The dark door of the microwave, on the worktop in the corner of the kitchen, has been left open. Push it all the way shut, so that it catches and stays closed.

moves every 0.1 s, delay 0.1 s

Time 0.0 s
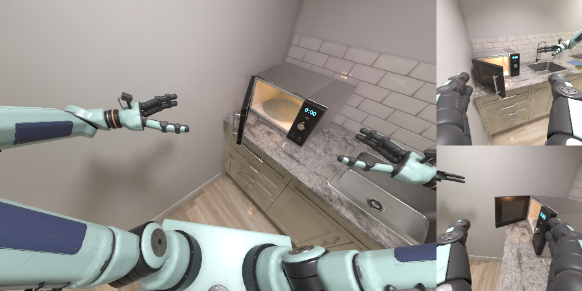C549 R620598334436513576577500564152t500408677i515590678m485590678e606530247 L460579357591516538538499408152t500592677i515409678m485409678e412522257

hold
L502503503498499499500t500496500i500504500m500504500
L506507507496498498500t500493500i500508500m500508500
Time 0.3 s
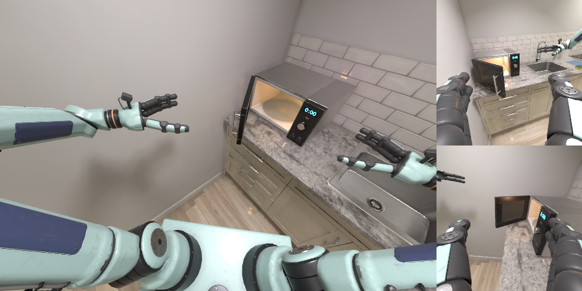C549 R620598334436513576577500564152t500408677i515590678m485590678e606530247 L460579357591516538538499408152t500592677i515409678m485409678e412522257

L510513514492497496500t500490500i500510500m500510500
L514519519488496493500t500489500i500510500m500510500
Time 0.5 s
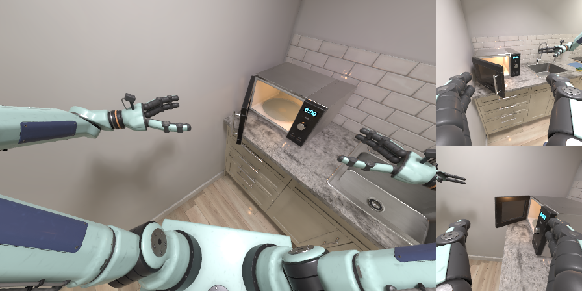C549 R620598334436513576577500564152t500408677i515590678m485590678e606530247 L462582361591515539540492409145t500585677i515417678m485417678e411523260

L517523523486495492500t500491500i500510500m500510500
L519525525486494492500t500493500i500511500m500511500
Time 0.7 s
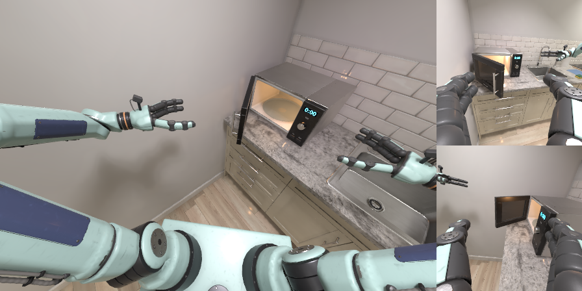C549 R620598334436513576577500564152t500408677i515590678m485590678e606530247 L465585364591514540542484411135t500580677i515422678m485422678e410523263

L520525525485494492500t500494500i500511500m500511500
L520525525485494491500t500494500i500511500m500511500
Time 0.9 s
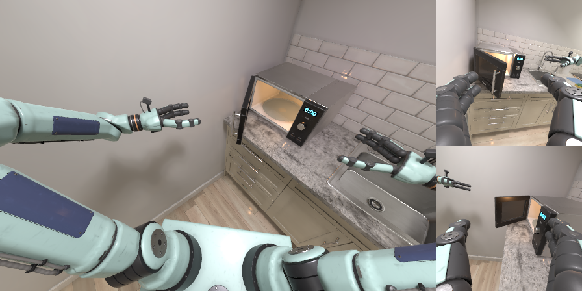C549 R620598334436513576577500564152t500408677i515590678m485590678e606530247 L469591369590513542544472415124t500575677i515429678m485429678e408524270

L519525525485493491500t500494500i500511500m500511500
L519525525485493492500t500493500i500511500m500511500
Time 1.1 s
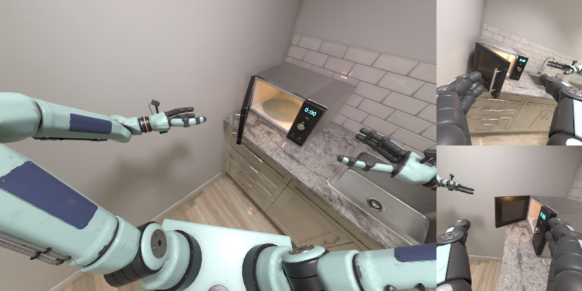C549 R620598334436514576577500564152t500408677i515590678m485590678e606530247 L473596375589512544545459420114t500572677i515435678m485435678e407526278

L519524525485494492500t500492500i500511500m500511500
L519524526485494492500t500491500i500504500m500504500
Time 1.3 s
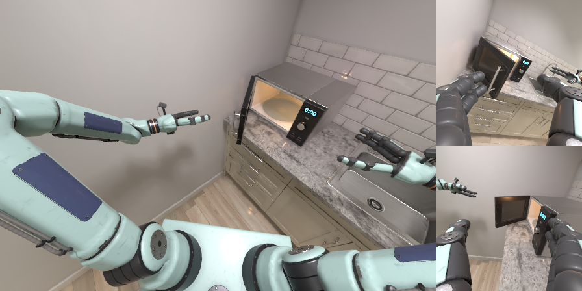C549 R620598334436513576577500564152t500408677i515590678m485590678e606530247 L478603382587511547545445429100t500566677i515443678m485443678e407529290

L519525526484493492500t500491500i500505500m500505500
L519525526484493492500t500491500
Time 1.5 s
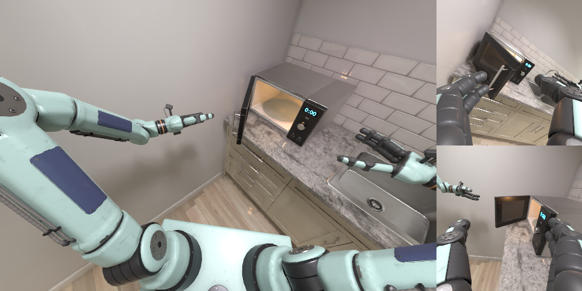C549 R620598334436514576577500564152t500408677i515590678m485590678e606530247 L482608387586512550544435438093t500561677i515445678m485445678e407532297

L519525525485493492500t500500499i500501500m500501500
L519524526485494492500t500496500i500506500m500506500
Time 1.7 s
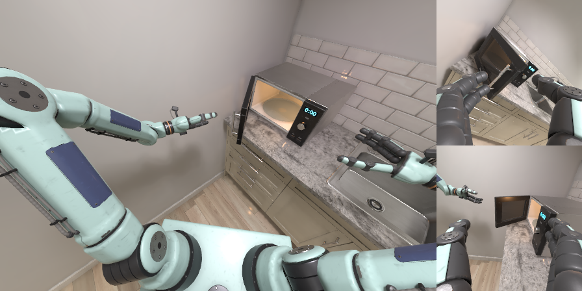C549 R620598334436514576577500564152t500408677i515590678m485590678e606530247 L485612391585512551543428446087t500557677i515447678m485447678e408534301

L519524526485494491500t500502500i500501500m500501500
L519524526485493491500t500497500i500501500m500501500
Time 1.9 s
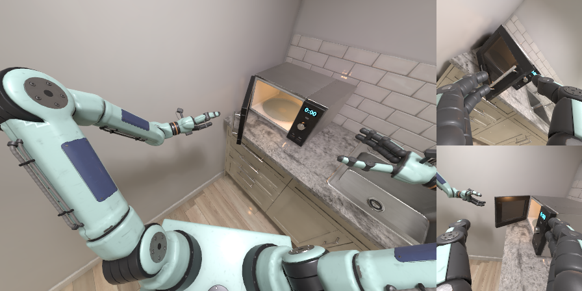C549 R620598334436514576577500564152t500408677i515590678m485590678e606530247 L491618398583513554539418459084t500557677i515450678m485450678e410539312

L519525525485493492500t500498500i500501500m500501500
L519524525485494492500t500489499i500508499m500508499
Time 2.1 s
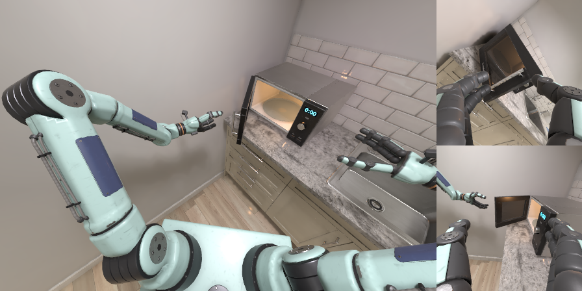C549 R620598334436514576577500564152t500408677i515590678m485590678e606530247 L494623402582513556536413467085t500557677i515449678m485449678e411541315

L519524525485494492500t500499500i500499500m500499500
L518522525485494492500t500499500i500499500m500499500
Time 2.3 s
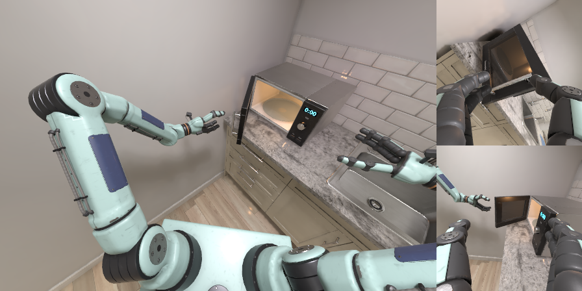C549 R620598334436514576577500564152t500408677i515590678m485590678e606530247 L498628408581515557532408478076t500551677i515453678m485453678e414545322

L515519521488495494500i500495500m500495500
L511514515491496495500
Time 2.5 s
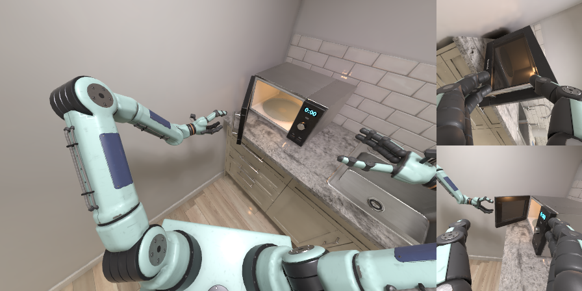C549 R620598334436514576577500564152t500408677i515590678m485590678e606530247 L501633413579516559527404490080t500553677i515451678m485451678e417549327

L506508509495497497500
L502503504498498499500
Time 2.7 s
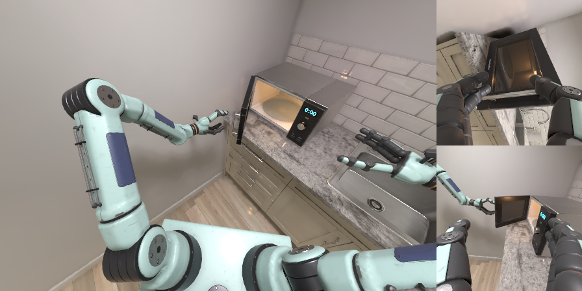C549 R620598334436514576577500564152t500408677i515590678m485590678e606530247 L504636416579517560524403496081t500553677i515449678m485449678e419552331

L500500501
hold
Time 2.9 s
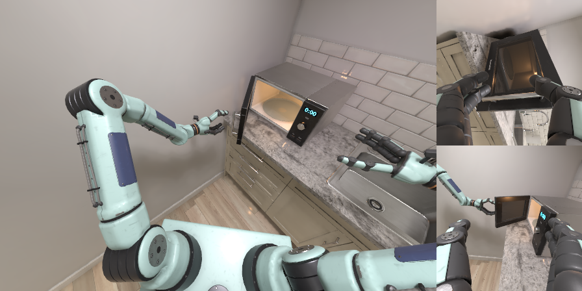C549 R620598334436513576577500564152t500408677i515590678m485590678e606530247 L504636416578517560524403497082t500553677i515449678m485449678e420552331

hold
L504499497
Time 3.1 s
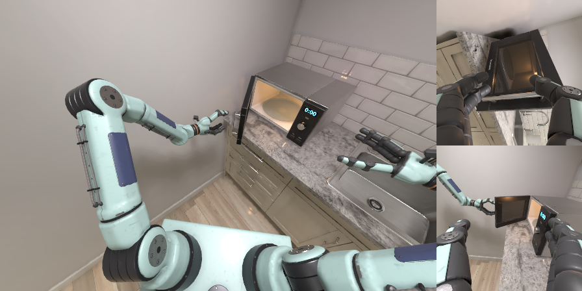C549 R620598334436513576577500564152t500408677i515590678m485590678e606530247 L504636416578517560524403497082t500553677i515449678m485449678e420552331

L511499492
L518499488
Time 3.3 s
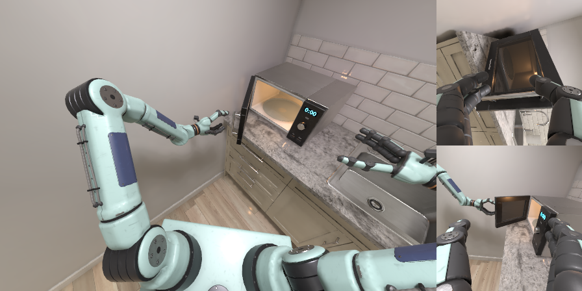C549 R620598334436513576577500564152t500408677i515590678m485590678e606530247 L505636415578517560524403497082t500553677i515449678m485449678e420552331

L522500486
L525500486
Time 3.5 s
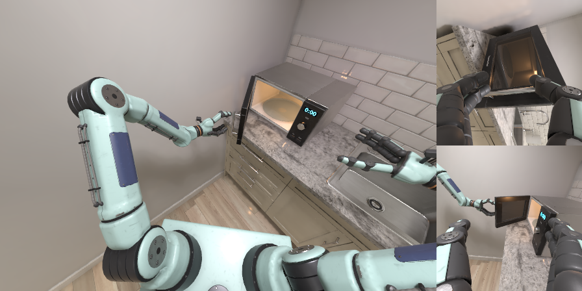C549 R620598334436513576577500564152t500408677i515590678m485590678e606530247 L509636413578517560524403497082t500553677i515449678m485449678e422551331

L528500486
L534500486
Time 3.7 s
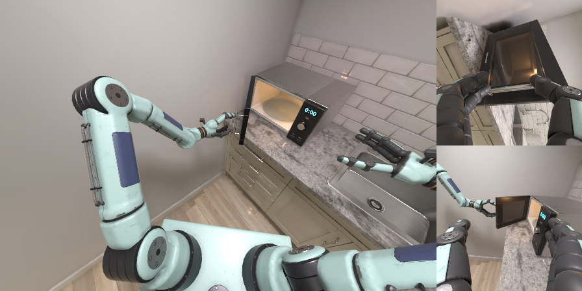C549 R620598334436513576577500564152t500408677i515590678m485590678e606530247 L515636410578517560524403497082t500553677i515449678m485449678e425551331

L541501486
L547500487501500499500
